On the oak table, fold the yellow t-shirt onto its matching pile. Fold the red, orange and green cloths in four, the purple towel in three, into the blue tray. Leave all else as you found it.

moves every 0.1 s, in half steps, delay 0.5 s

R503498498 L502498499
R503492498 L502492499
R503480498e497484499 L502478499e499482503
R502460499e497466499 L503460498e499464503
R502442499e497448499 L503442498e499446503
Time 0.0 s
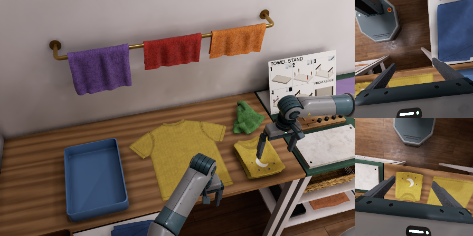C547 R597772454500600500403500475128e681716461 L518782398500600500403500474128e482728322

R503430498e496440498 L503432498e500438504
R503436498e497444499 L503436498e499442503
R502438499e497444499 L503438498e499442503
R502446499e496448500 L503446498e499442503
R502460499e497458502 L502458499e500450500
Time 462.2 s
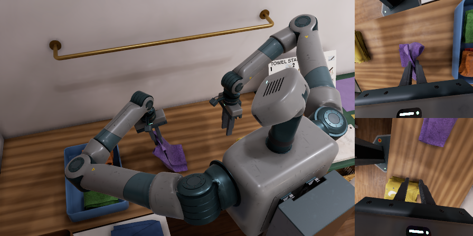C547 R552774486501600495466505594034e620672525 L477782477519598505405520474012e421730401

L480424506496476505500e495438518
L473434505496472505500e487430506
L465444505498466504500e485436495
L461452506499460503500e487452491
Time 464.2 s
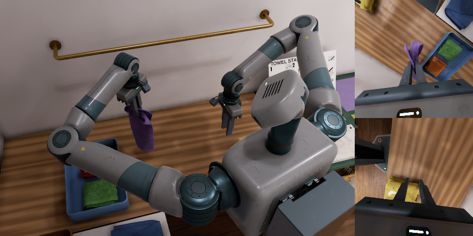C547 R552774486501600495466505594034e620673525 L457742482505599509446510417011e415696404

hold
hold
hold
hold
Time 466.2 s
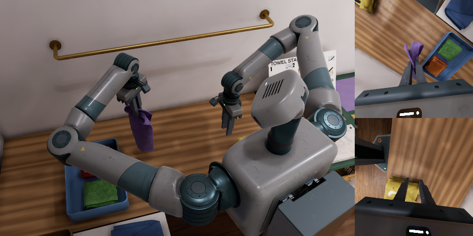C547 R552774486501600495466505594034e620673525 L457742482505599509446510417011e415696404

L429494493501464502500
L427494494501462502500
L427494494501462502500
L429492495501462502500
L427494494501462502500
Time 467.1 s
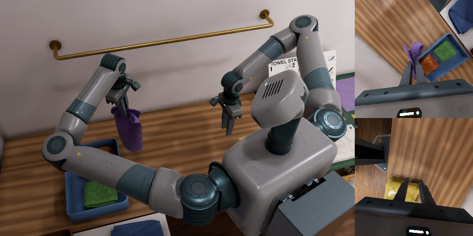C547 R551774486501600495466505594034e620673525 L443741481503599510467510406011e412696398

L427504494504470500500
L429506495504470500500e494498483
L429506495504470500500
L429506495503470501500
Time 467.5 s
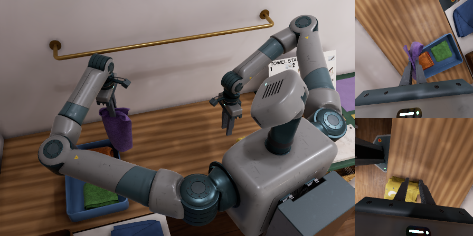C547 R552774486501600495466505594034e620673525 L431741481500599510487510401011e411696394

L430510494504472502505
L433516495506474501500
L440528495506480501500
L447538495506484501500
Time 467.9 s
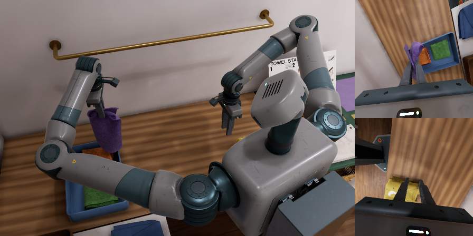C547 R551774486501600495466505594034e620673525 L419741480499599512504512401011e410696390

L466552495506490501500
L484560494506494501500
L499562484507498503500
L506562472508498502500
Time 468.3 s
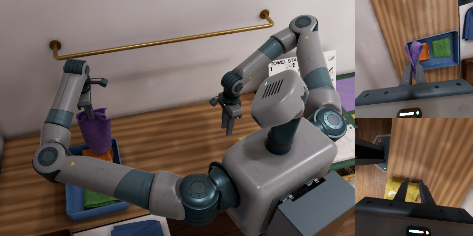C547 R551774486501600495466505594034e620673525 L408743480497599513519513403011e409696388

L511558465508500502500
L512556459510500501500
L514554458510500501500e492524439
L514554455
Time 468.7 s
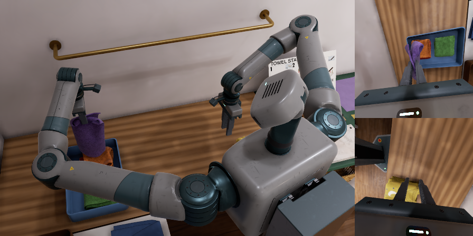C547 R551774486501600495466505594034e620673525 L401751479496599516525516405011e408700385

L514552455508500502500
L516554454508500502500
L515552453510500501500
L515552453510500501500
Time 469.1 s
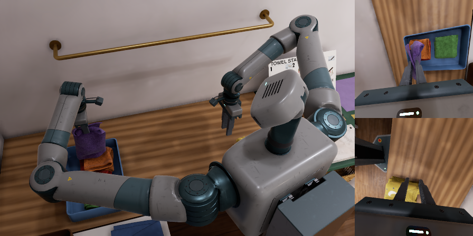C547 R551774486501600495466505594034e620673525 L402761475494598520525520405011e407706377

L515550453511500502500
L515550453511500502500
L515548453511500502500
L515548453511500502500
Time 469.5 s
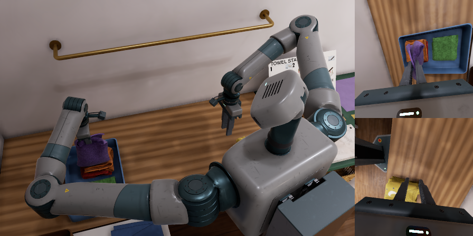C547 R551774486501600495466505594034e620673525 L404770468493597524525525406011e406709366

L516548454511500502500
L514546455511500502500
L512534466508500502500
hold
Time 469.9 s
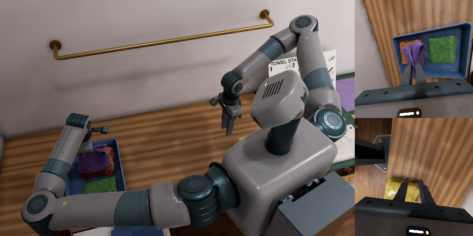C547 R551774486501600495466505594034e620673525 L405778461492596528524529408011e406713355

hold
hold
hold
hold
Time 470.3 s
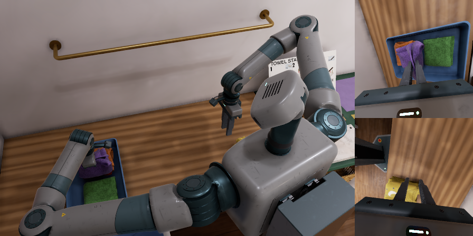C547 R551774486501600495466505594034e620673525 L408787453491594534524535410011e407715345

L506508487504500502500
L508520476507500503500
L511530465508500502500
L512534459508500502500
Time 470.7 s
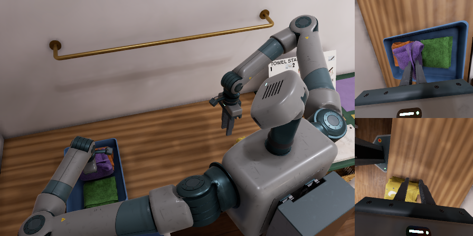C547 R551774486502600495466505594034e620673525 L408789451491593536524537410011e407715342

L514534458508500502500
L514536458508500502500
L514536458508500502500
L514534458
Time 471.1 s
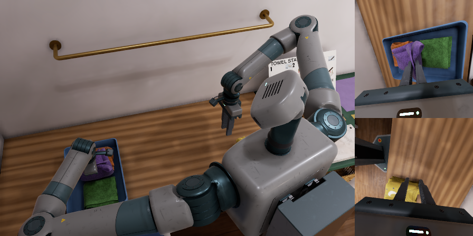C547 R551774486502600495466505594034e620673525 L409791449490592537524538411011e408715340

L514534458506500501500
L514534458506500501500
L514534458506500501500
L513532461506500501500
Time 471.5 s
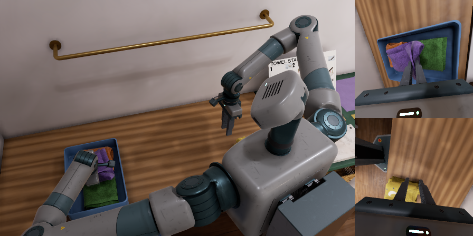C547 R551774486501600495466505594034e620673525 L410797443489591541523542412011e409715333

L510524470
L508512483
hold
hold
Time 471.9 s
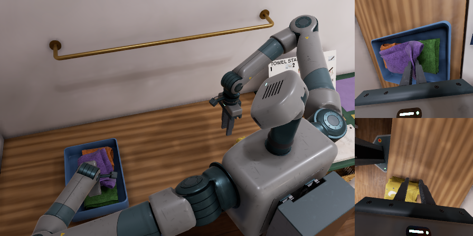C547 R551774486501600495466505594034e620673525 L412803436489589543523545414011e411715327

hold
hold
hold
L503504498504500502500
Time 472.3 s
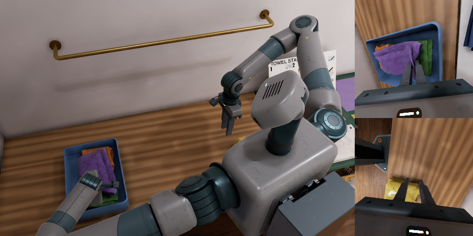C547 R551774486501600495466505594034e620673525 L413807431488588545523547415011e412714323

L502510496
L504516495507500503500
L504518495507500503500
L502512496506500501500
hold
L502500499
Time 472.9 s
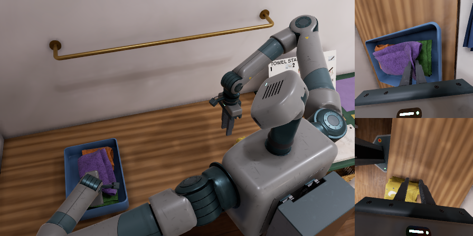C547 R551774486502600495466505594034e620673525 L414807431488588545523547415011e412714323

hold
hold
hold
hold
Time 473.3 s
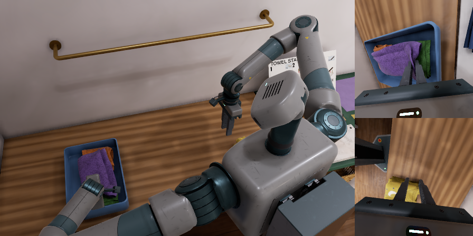C547 R551774486502600495466505594034e620673525 L414811430487587548522550416011e412715322

L503496501
hold
hold
L501492509500500500527
L500488514
L500488514e495500515
Le496498512
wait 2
L502498499
